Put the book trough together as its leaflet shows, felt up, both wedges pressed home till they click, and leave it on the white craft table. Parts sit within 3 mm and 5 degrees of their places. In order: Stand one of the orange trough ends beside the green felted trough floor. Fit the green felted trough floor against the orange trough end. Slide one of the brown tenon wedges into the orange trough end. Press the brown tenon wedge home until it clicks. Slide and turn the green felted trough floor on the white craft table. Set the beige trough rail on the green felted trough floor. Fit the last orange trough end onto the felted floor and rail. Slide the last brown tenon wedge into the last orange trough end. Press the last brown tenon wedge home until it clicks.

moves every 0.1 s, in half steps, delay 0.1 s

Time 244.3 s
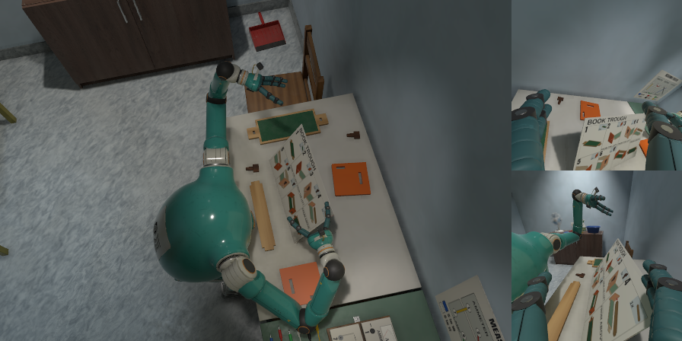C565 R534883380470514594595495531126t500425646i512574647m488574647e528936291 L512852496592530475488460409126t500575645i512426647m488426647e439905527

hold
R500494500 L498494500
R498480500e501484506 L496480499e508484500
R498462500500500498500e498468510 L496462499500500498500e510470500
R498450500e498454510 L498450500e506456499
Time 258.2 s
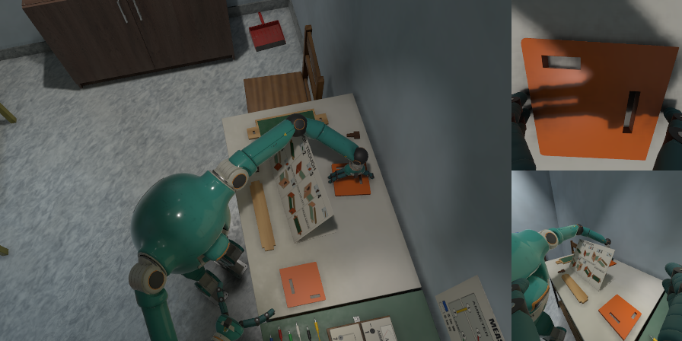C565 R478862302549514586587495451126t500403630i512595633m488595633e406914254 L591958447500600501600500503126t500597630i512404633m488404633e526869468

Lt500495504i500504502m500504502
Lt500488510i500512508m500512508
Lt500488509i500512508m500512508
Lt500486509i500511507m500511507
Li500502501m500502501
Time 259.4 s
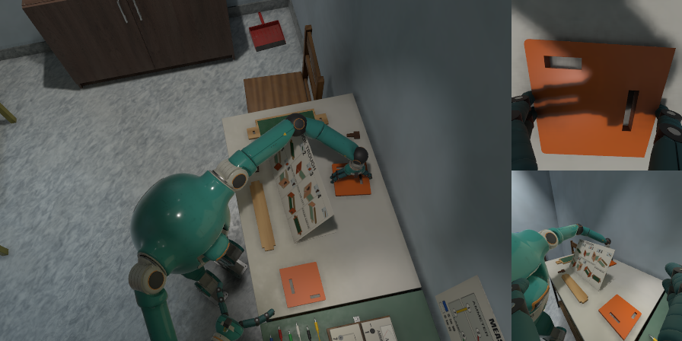C565 R478862302549514586587495451126t500403630i512595633m488595633e406914254 L591957447501600501600499503126t500587638i512413638m488413638e525869468

hold
L497502500
L497492500
L499472498
L502450493497500500500
R499502498502502499500 L502436476489498498500
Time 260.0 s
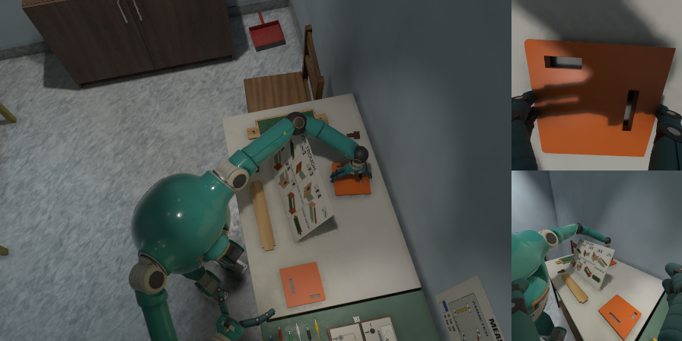C565 R478862302549514586587495451126t500403630i512595633m488595633e406914254 L591952447500600500600500503126t500587638i512413639m488413638e525865469

R500506500 L502432459479496498500
R501510502503504498500 L505434439469496498500
R501510502505504496500 L506440424460496497500
R501510502505504496500 L504446415456494495500
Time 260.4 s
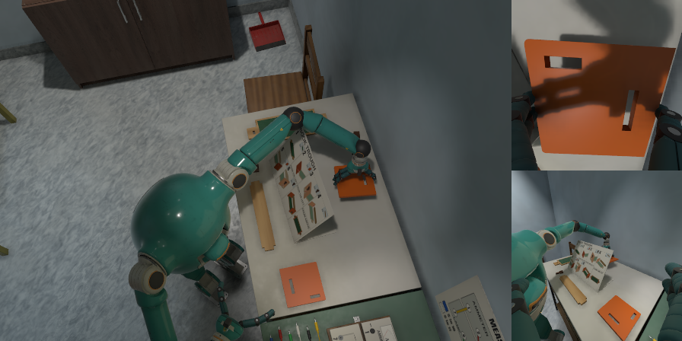C565 R478863302552512585586495449126t500403630i512595633m488595633e405916254 L591939436502598482600499506126t500587638i512413639m488413638e523860470

R501512502505504496500 L504446415455494496500
R501512502505506496500 L506446414454494494500
R503512500505506496500 L506448414454494494500
R501510502505504496500 L506446414455494496500
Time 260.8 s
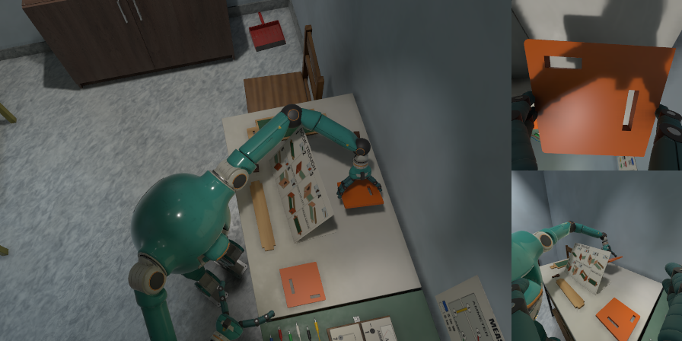C565 R479866303555507583583494445126t500403630i512595633m488595633e402922258 L593926414508585447599497511126t500587638i512413639m488413638e521856470

R501512502505504496500 L506448414455494496500
R501512502504504495500 L506448414455494493500
R501510502505504496500 L506450414456494495500
R502510503505506496500 L506448414456494498500e508512494
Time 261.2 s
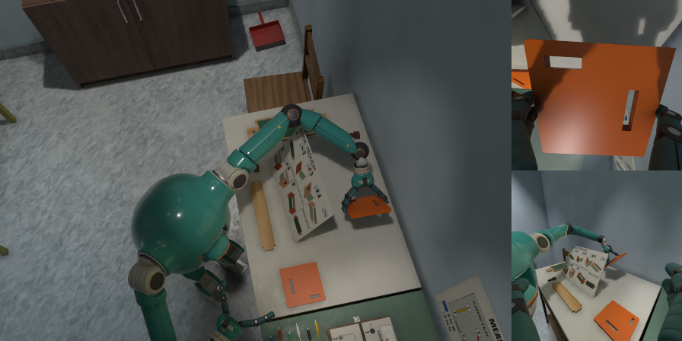C565 R479868303558502581581494442126t500403630i512595633m488595633e400926261 L594914394514562423599498517126t500587638i512413639m488413638e521857470

R504514502505506496500 L507446415454492499500e511516492
R504516502506506495500 L513440421459486505500e512526493
R502520503506508495500 L521434427462482513500e514524489
R504522505507508492500 L526426434464480519500e513520488
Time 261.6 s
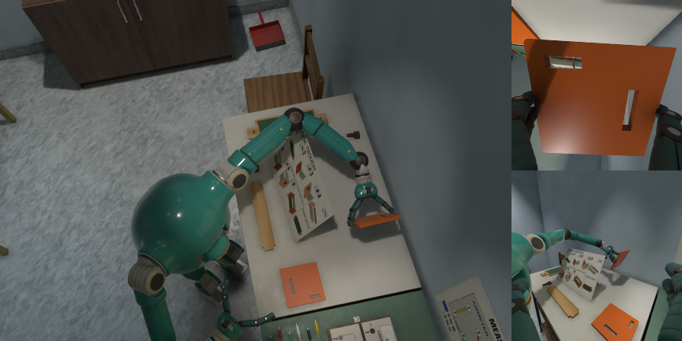C565 R480870303562498579579494438126t500403630i512595633m488595633e399930264 L597902378520539410597506524126t500587638i512413639m488413638e523861469

R504526505510508493500 L527428435466478525500
R504520505508510491500 L528422440470476527500
R502524503510510493500 L521432437473478530500t500474510
R502522503510510493500 L504448435481484531500
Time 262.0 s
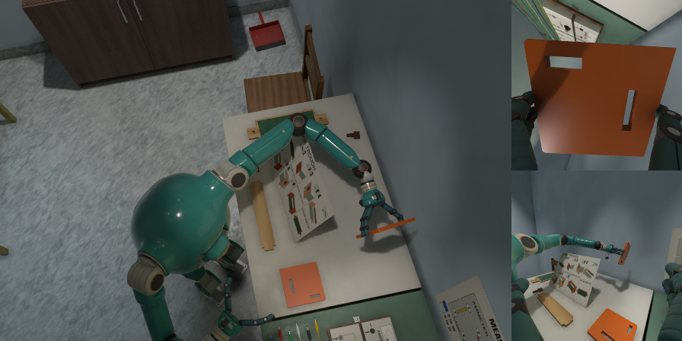C565 R481876304567488573573494432126t500403630i512595633m488595633e393939274 L604884362531520407587534536126t500587638i512413639m488413638e528864464

R504522505508510494500 L483472433492492533500
R505520504507508492500 L459498431506502535500
R502520503507508492500 L442518428514508539500
R502520503508508494500 L434526427518512541500
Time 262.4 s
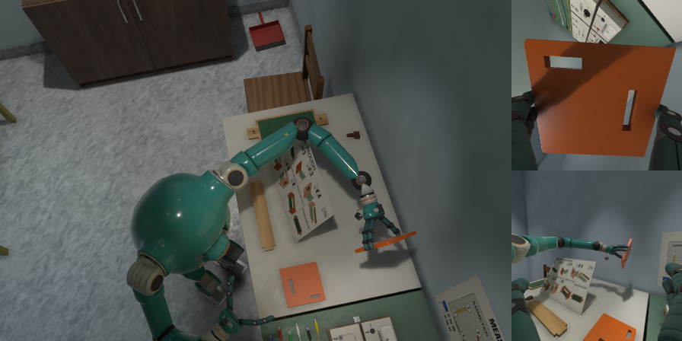C565 R482880305571481568568494427126t500403630i512595633m488595633e391943281 L598882349527527407576553537126t500587638i512413639m488413638e531861459

R502520503508508494500 L431528429520514540500
R505518504508508494500 L431528429520514540500
R504518505506508495500 L429526433520516540500
R502516503506508495500 L424516447518518534500
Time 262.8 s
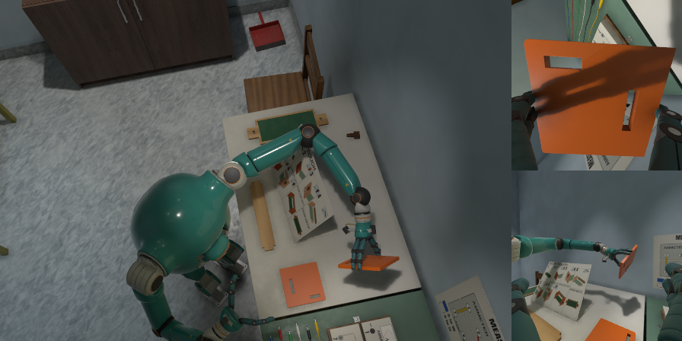C565 R483885306574473562563496422126t500403630i512595633m488595633e387949292 L581890332504547412559571539126t500587638i512413639m488413638e537857445

R502516503506506495500 L414504457514522529500
R502514503504504495500 L407494472511524524500
R501512502505504496500 L401486481507526520500
R501510502505506496500 L402482485506528518500
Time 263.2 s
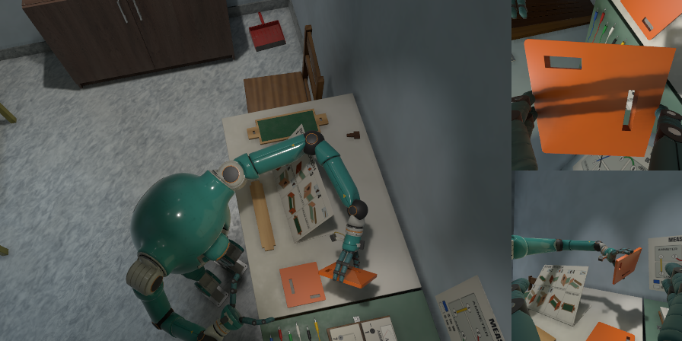C565 R483888306576468557560497420126t500403630i512595633m488595633e386951299 L560889324479553418551578536126t500587638i512413639m488413639e539855440

R502510503505506496500 L399482485506528518500
R502512503505504496500 L399482485506528518500
R503512500505504496500 L399482485506528518500
R501510502503504498500 L398482483506528518500
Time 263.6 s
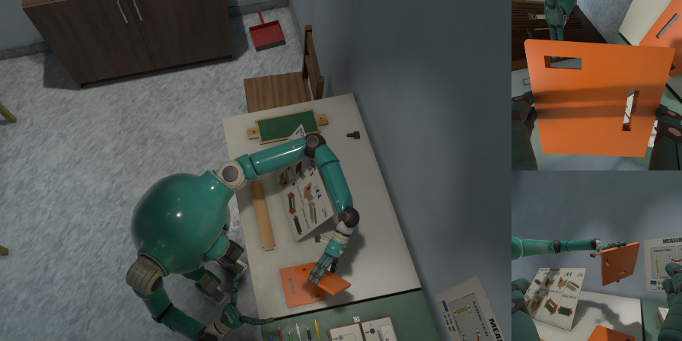C565 R484890306577464553557498418126t500403630i512595633m488595633e385953303 L540886321458552425548582531126t500587638i512413639m488413639e540855436

R501510502503504498500 L398482483506528518500
R501512502504504495500 L399482485507528520500
R502512503504504495500 L399484485507528520500e507498452
R502510503505504496500 L402484485506528518500
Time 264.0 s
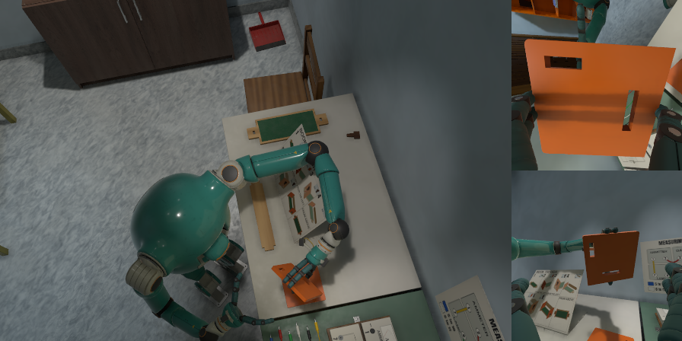C565 R484892307577461550554499416126t500403630i512595633m488595633e384954309 L517882318437548439542587525126t500587638i512413639m488413639e542855429

R503510500503504498500 L413486487505524514500
R503508500503504498500 L433488490504518512500
L457492492503512508500
L480496497501506504500
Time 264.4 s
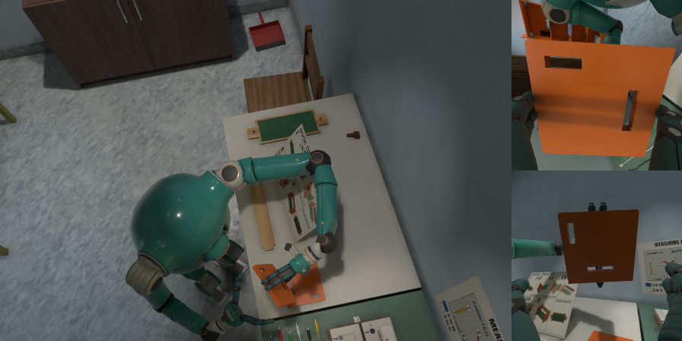C565 R485894307578458547551500414126t500403630i512595633m488595633e384955314 L500880315424543452537590522126t500587638i512413639m488413639e543856419

L494498499t500475510i500522509m500522509
hold
L500500500
hold
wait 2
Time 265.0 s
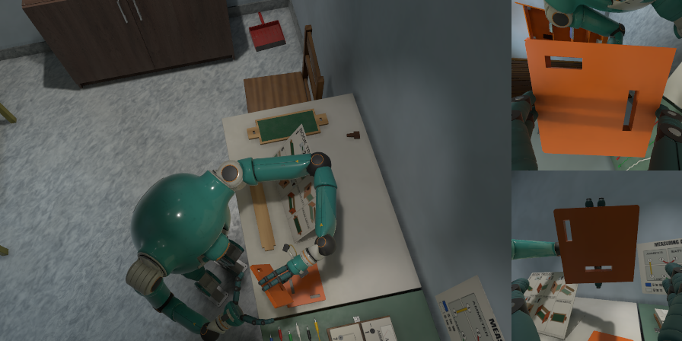C565 R485894307578458547551500414126t500403630i512595633m488595633e384955314 L498880315422542453536591522126t500587638i512414639m488414639e543856417

R509496506
R518492511
R533486518
R544480522501502502500
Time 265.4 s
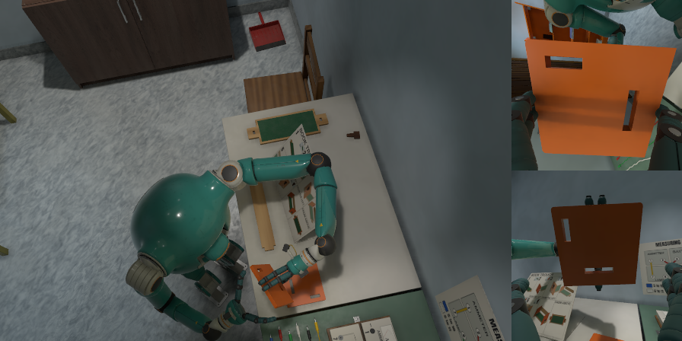C565 R489892309578458547551500414126t500403630i512595633m488595633e387955313 L498880315422542453536591522126t500587638i512414639m488414639e543856417

R546476526
R543478525
R537482520
R529486516501500502500
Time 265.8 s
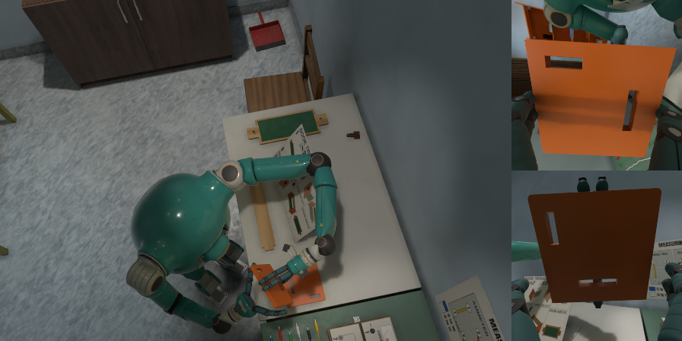C565 R498888315578458546551501414126t500403630i512595633m488595633e396954312 L498880315422542453536591522126t500587638i512414639m488414639e543856417

R520490510
R512494506
hold
hold
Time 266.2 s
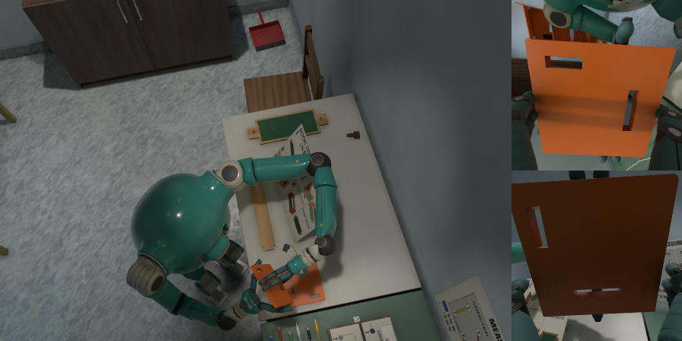C565 R502886316579459546551501414126t500403630i512595633m488595633e399954312 L498880315422542453536591522126t500587638i512414639m488414639e543856417

Rt500504504i500495503m500495503
Rt500512510i500488509m500488509
Rt500513510i500488509m500488509
Rt500514510i500488508m500488508
Rt500506503i500494502m500494502
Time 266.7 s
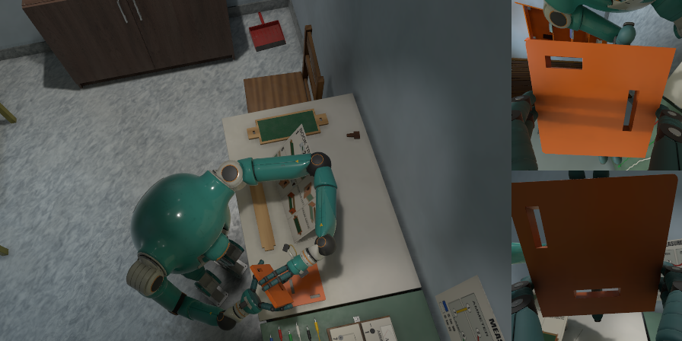C565 R501886316579459546551501414126t500410637i512589638m488589638e399954312 L498879315422542453536591522126t500587638i512414639m488414639e543856417

R501498502t500515507i500487506m500487506
Rt500524509i500480508m500480508
Rt500527511i500478509m500478509
Ri500477509m500477509
hold
Ri500478509m500478509
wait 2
Lt500487506i500510505m500510505
Lt500501500i500500501m500500501
Lt500501499i500498499m500498499
Lt500502498i500498498m500498498
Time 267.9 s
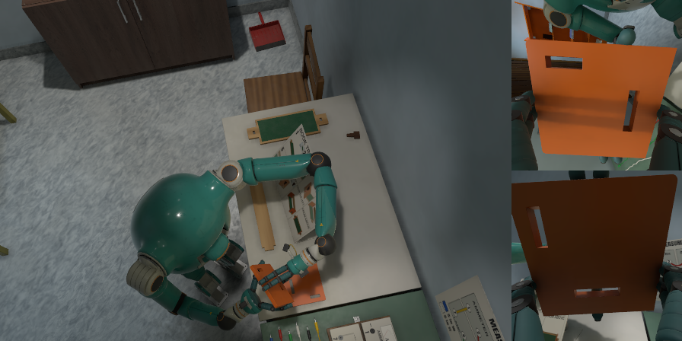C565 R501886316579459546551501414126t500412637i512587639m488587639e399954312 L498879315422542453536591522126t500590636i512412638m488412638e543856417

Lt500503498i500497497m500497497
Lt500507493i500492494m500492494
Lt500507494m500493495
Lt500504496m500495497
hold
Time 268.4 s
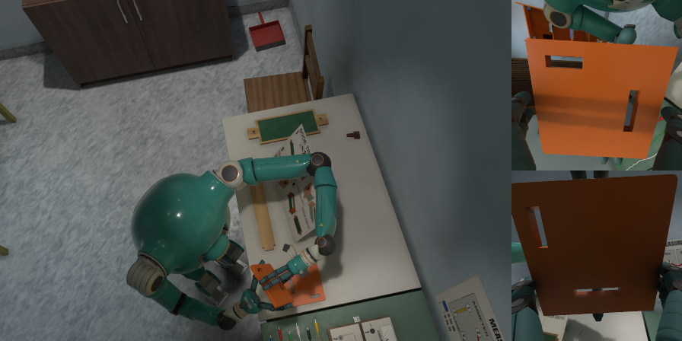C565 R502886316578459546551501414126t500412637i512587639m488587639e399954312 L498879315422542453536591522126t500596631i512406634m488406634e543856417

Li500498499m500498499
L504498502
L510494507
L522488513
L535482521
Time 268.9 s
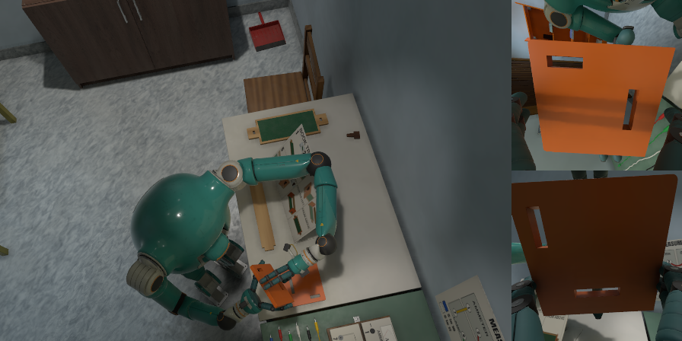C565 R502886316579458546551501414126t500412637i512587639m488587639e399954312 L500878316422542453536591522126t500597630i512404632m488404632e543856419

L542478526
L545476527
L538478522
L526484515
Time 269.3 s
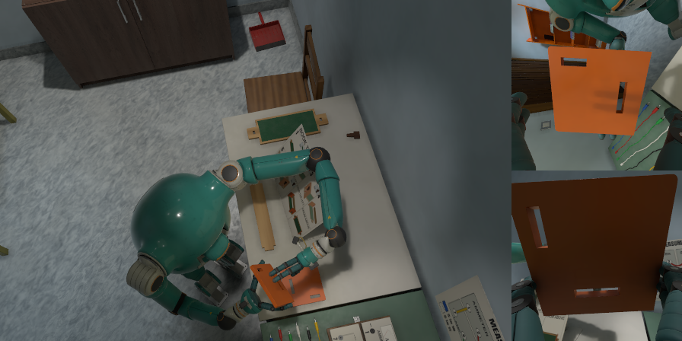C565 R502886316579458546551501414126t500412637i512587639m488587639e399954312 L508874321422542453536591522126t500597630i512404632m488404632e543855422

L514492509
hold
L502500499
hold
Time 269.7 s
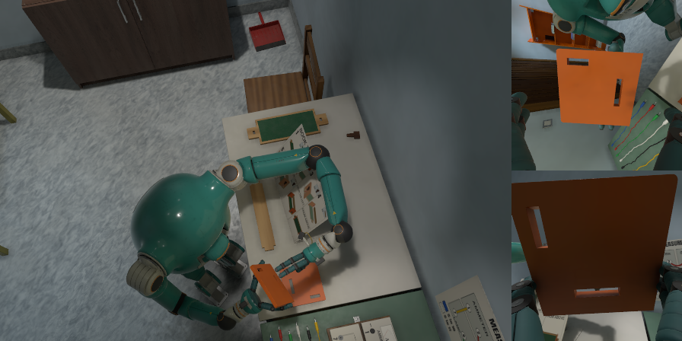C565 R502886316579458546551501414126t500412637i512587639m488587639e399954312 L512872323422542453536591522126t500597630i512404632m488404632e542854424

L500500500
B498501502
B493504506
Rt500524510i500477509m500478509 B485508512
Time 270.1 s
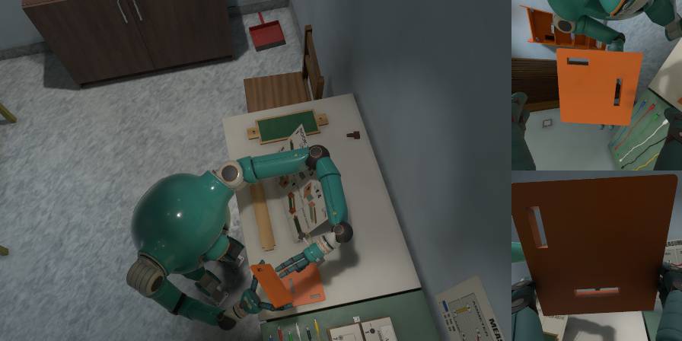C565 R502886317578458546551501414126t500412637i512587639m488587639e399954313 L512872324422542453536591522126t500597630i512404632m488404632e541854426

B476513518
B468517524
B461520529
B454522534
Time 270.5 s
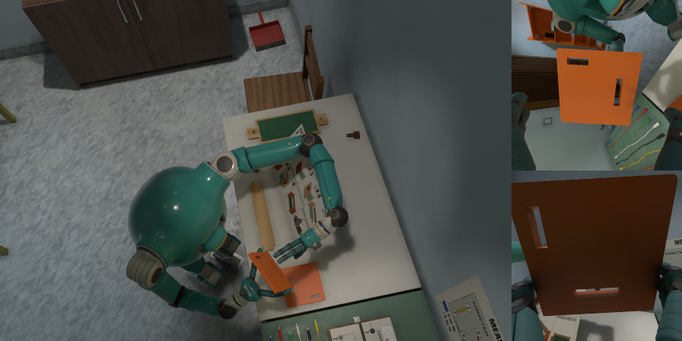C565 R500886331576458550556501417126t500412637i512587639m488587639e398954321 L510872338425542449535591524126t500597630i512404632m488404632e535854440

B449525538
B445527542
B442528544
B439529546
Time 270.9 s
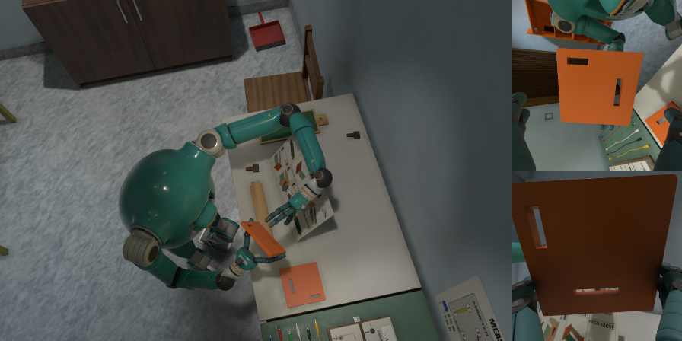C565 R492886367569458560566501425126t500412637i512586639m488587639e391954347 L501872376432542440531591528126t500597630i512404632m488404632e509854485

B439530546
B439530546
B440529546
B442528544
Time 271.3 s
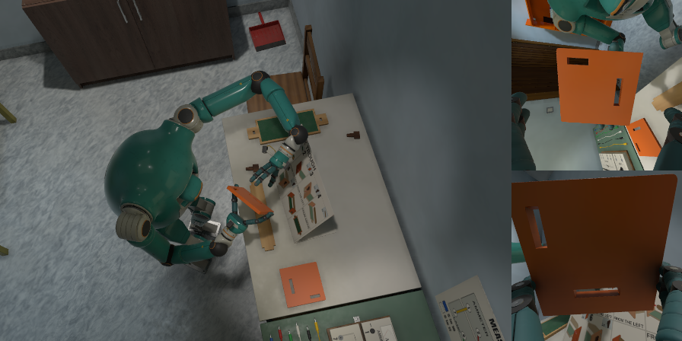C565 R479886405560458569576501435126t500412637i512586639m488587639e382954370 L486872415441542431527591532126t500597630i512404632m488404632e479854524

B446527541
B450525538
B456522533
B463518528
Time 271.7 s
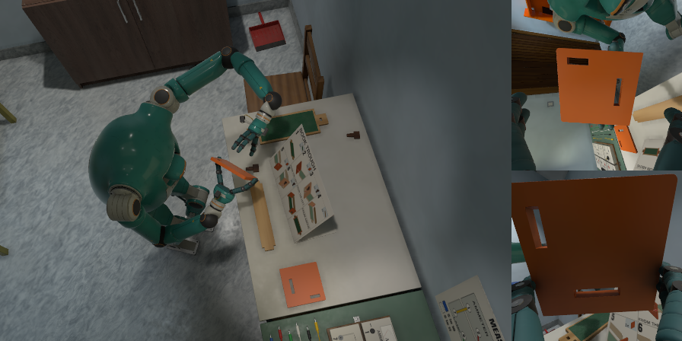C565 R463886436551458576583501445126t500412637i512586639m488587639e371954388 L469872447450542424523591535126t500597630i512404632m488404632e450854552

B470515523
B478512517
B487508511
B494503505
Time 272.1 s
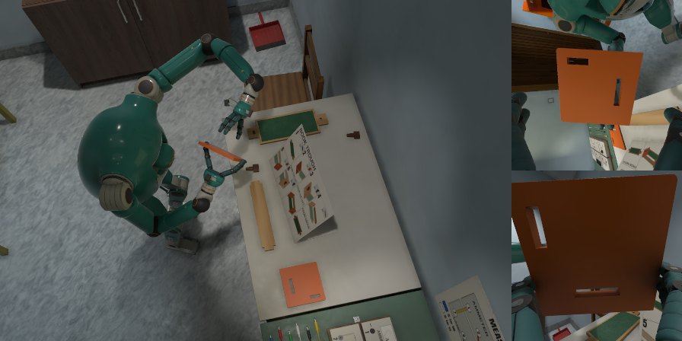C565 R453886451546458579587501450126t500412637i512586639m488586639e366954396 L458872462455542421521591537126t500597630i512404632m488404632e435854565

hold
hold
hold
hold
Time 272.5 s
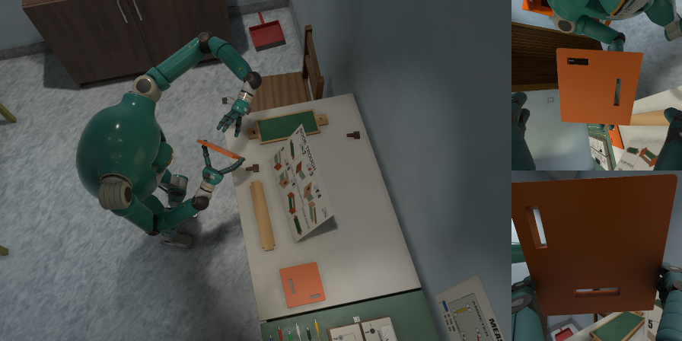C565 R453886451546458579587501450126t500412637i512586639m488586639e366954396 L458872462456542421520591537126t500597630i512404632m488404632e435854564

hold
hold
hold
R493502495504492502500 L502502502500504498500t500496504i500506503m500506503
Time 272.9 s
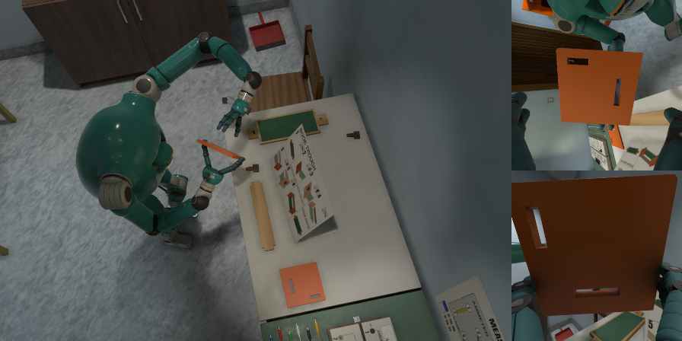C565 R453886451545458579587501450126t500412637i512586639m488586639e366954396 L458872462456542421520591537126t500597630i512404632m488404632e435854565

R484508488509482505500 L503506506501508494500
R473514479515470510500 L505512509501512490500t500495504i500505503m500505503
R462516472520458512500 L510514513501516488500t500494505i500505504m500505504
R456518467524450513500 L510516517502518486500t500496502i500502501m500502501
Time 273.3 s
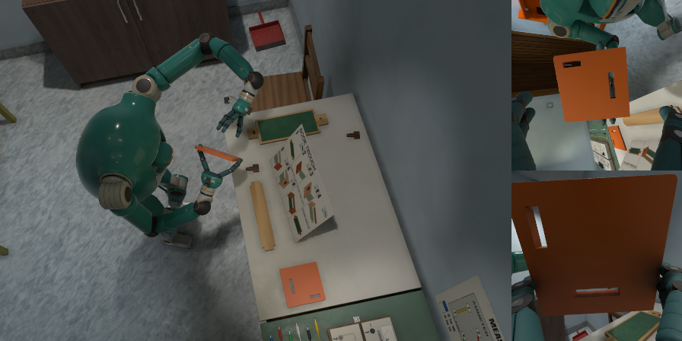C565 R448888448534454582594510467126t500412637i512586639m488586639e364954395 L459874464453545424528589535126t500592634i512409635m488409635e436855563

R456520465526448515500 L510518517502520484500t500489506i500508504m500508504
R454522465526448515500 L510518517502522484500t500496502i500502501m500502501
R452520467526446513500 L512518517504522483500t500491505i500506504m500506504
R452520467526446513500 L510518515504520483500t500486506i500510505m500510505
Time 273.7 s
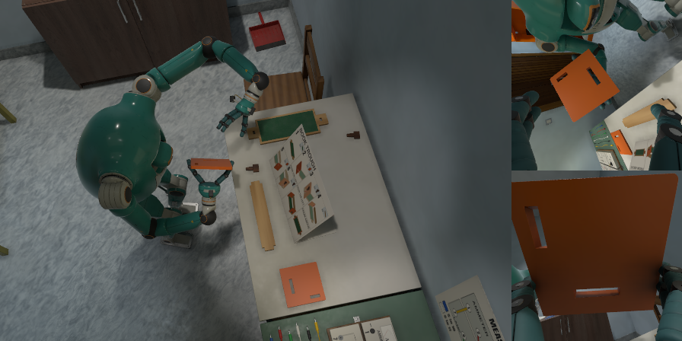C565 R436893439505438578596524513126t500412637i512586639m488586639e362954392 L462878469447553434545584531126t500584639i512415639m488415639e439856559

R452520467526446515500 L510518515502520484500t500504498i500498500m500498500
R452522469526446515500 L510518517502520484500
R452520469526446515500 L510518517502520484500t500511495
R452520469526446515500 L510518515502522484500
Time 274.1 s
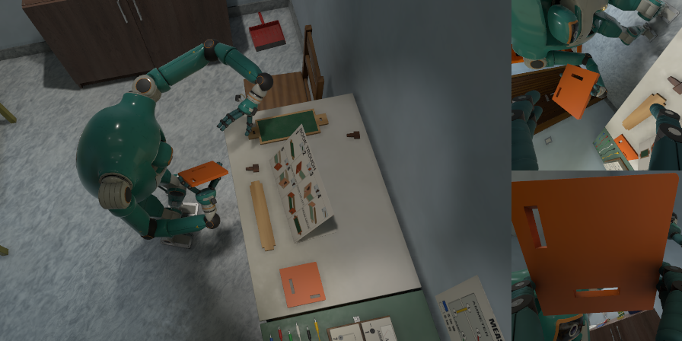C565 R426897432487425564582528549126t500412637i512586639m488586639e361954392 L463882472445560442558577525126t500585639i512414640m488414640e441856556

R452520471526446513500 L510516515502520484500
R457520475524446513500 L510516515502520484500
R464520482522446514500 L510518517502520484500
R475518489518446516500 L508518515504520483500
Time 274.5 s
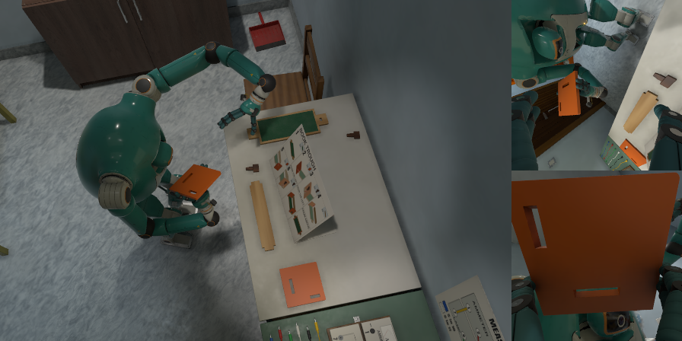C565 R415901425474411537548522585126t500412637i512586639m488586639e356955394 L466887476444569453572568515126t500588637i512413639m488413639e443856552

R484518498516444516500 L508516515502520486500
R490518503514444514500 L508516515502518486500
R495518505514444514500 L508518515502518486500
R495518507514442514500 L506516515502518484500
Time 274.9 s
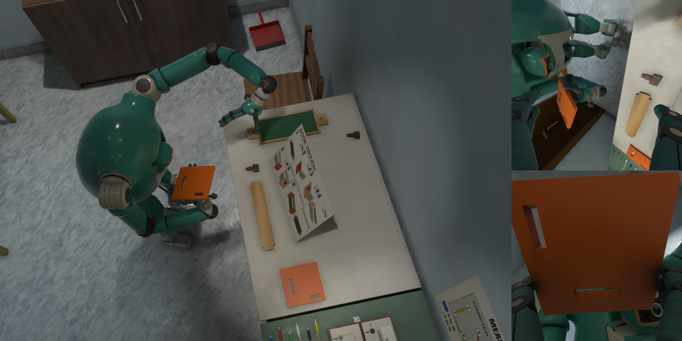C565 R413905424474405518511516598126t500412637i512586639m488586639e356955395 L467890479446575462579561507126t500588637i512413639m488413639e443856551

R493518507512444515500 L506516515502518486500
R493516507512444515500e494500497 L508516515502520486500
R493518505514442514500e491500495 L508518513502520486500
R495518505514444514500e488500497 L506516513502518486500
